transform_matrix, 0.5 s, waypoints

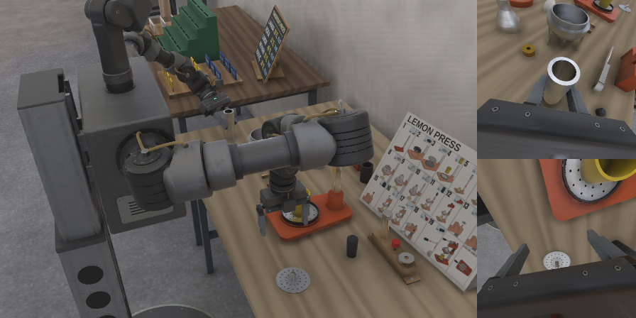R 391 -121 86, 1 0 -100, 100 1 1, 110. L 434 524 57, 35 -74 -58, -91 -42 0, 37. Base. Camera 14 -1081 973, 22 81 -54, 95 -31 -6
right matrix: -0.010 1.000 0.009 0.391 1.000 0.010 -0.004 -0.121 -0.004 0.009 -1.000 0.086; gripper: 0.110
left matrix: 0.239 -0.908 0.345 0.434 -0.523 -0.420 -0.742 0.524 0.818 -0.004 -0.575 0.057; gripper: 0.037
base: 0.000 0.000 0.000

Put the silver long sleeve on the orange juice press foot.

right matrix: -0.010 1.000 0.010 0.391 1.000 0.010 -0.004 -0.121 -0.004 0.010 -1.000 0.086
left matrix: 0.239 -0.907 0.346 0.435 -0.524 -0.420 -0.741 0.524 0.818 -0.004 -0.576 0.077; gripper: 0.028
